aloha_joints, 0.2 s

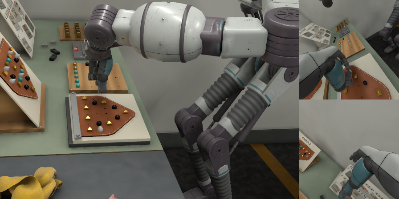R joints 109 36 -39 104 54 -111 43, 773 -186 1200, 0 0 -100, 100 0 0, 119, tips 21 -14 152, 30 130 154, 6 130 155. L joints 103 61 -79 102 110 -68 -63, 663 255 840, 1 4 -100, 10 99 4, 0, tips 24 -43 134, 28 -70 136, 9 -55 80. Torso joints 374. Camera 1036 1355 1357, -40 -82 -42, -91 41 8
[1.790, 1.068, -1.371, 1.774, 1.925, -1.192, -1.100, 0.00, 0.024, -0.043, 0.134, 0.028, -0.070, 0.136, 0.009, -0.055, 0.080, 1.900, 0.629, -0.688, 1.816, 0.944, -1.935, 0.756, 1.00, 0.021, -0.014, 0.152, 0.030, 0.130, 0.154, 0.006, 0.130, 0.155, 0.374]

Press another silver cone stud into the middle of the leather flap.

[1.791, 1.112, -1.374, 1.714, 1.966, -1.232, -1.200, 0.00, 0.025, -0.051, 0.130, 0.029, -0.061, 0.132, 0.009, -0.055, 0.080, 1.898, 0.629, -0.689, 1.816, 0.943, -1.934, 0.756, 1.00, 0.021, -0.014, 0.152, 0.030, 0.130, 0.154, 0.006, 0.130, 0.155, 0.375]
